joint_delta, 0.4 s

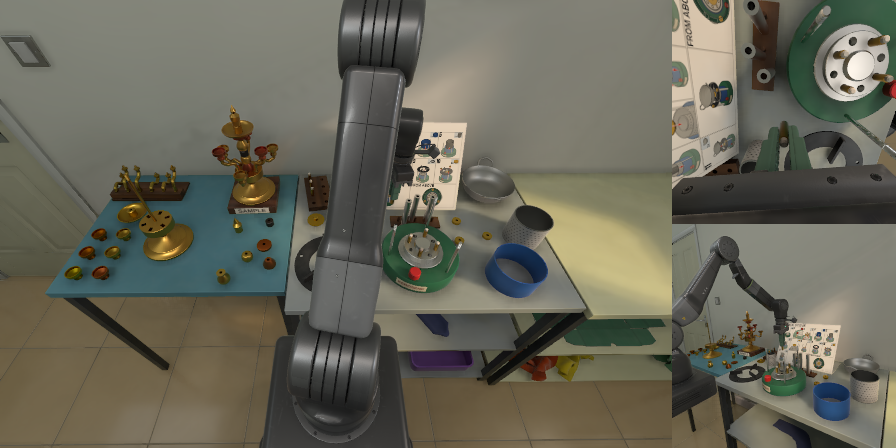R joints 11 48 79 0 53 69, 580 -170 962, 0 0 -100, -99 -16 0, 10. Torso joints 535. Base. Head 0 48. Camera -89 -1 1575, 67 0 -75, 0 -100 0

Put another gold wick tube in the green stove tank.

R604475556497470398496 B500500500
